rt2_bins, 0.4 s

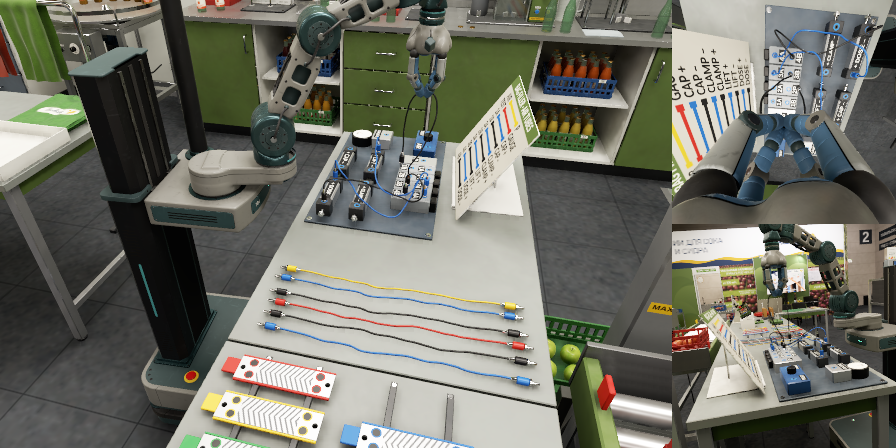R 596 148 1160, 0 0 -100, -71 71 0, 4, tips 0 -12 159, 11 0 159, 0 12 159, -10 0 160. Base. Camera 572 -1043 1584, -14 80 -59, 99 17 -1

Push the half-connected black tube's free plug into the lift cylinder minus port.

0 128 128 128 128 128 128 255 128 128 128 128 128 128 128 128 128 128 128 128 128 128 128
